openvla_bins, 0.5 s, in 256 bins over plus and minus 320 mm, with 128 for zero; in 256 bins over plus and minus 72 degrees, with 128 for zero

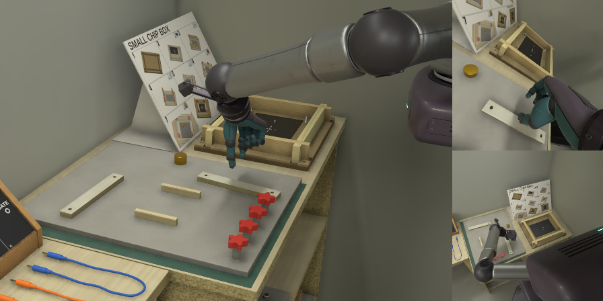R 25 14 1336, -4 91 41, 43 -36 83, 23, tips 15 20 125, 15 73 125, 6 43 74, -10 40 66, -21 39 60. Base. Camera 630, 4 -91 -41

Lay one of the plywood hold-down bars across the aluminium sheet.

129 125 121 128 129 128 62 128 128 128 128 128 128 128 128 128 128 128 128 128 128 128 128 128 128
